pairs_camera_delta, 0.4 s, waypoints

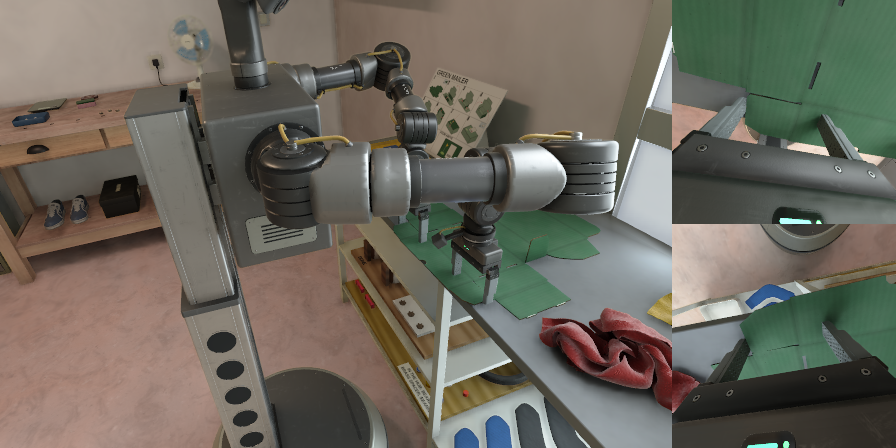R 307 134 952, 8 85 52, -37 -46 80, 101. L 210 12 1165, 9 85 51, 37 45 -81, 100. Base. Camera 654, -7 -85 -53

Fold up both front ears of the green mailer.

R: position x=-5 y=-24 z=-1 rotation rx=+0.0 ry=-0.3 rz=+0.3 grip=-1 | L: position x=+2 y=+4 z=-1 rotation rx=-1.0 ry=+0.0 rz=+0.2 grip=+1 | base forward=+0 left=+0 turn_left=+0.0
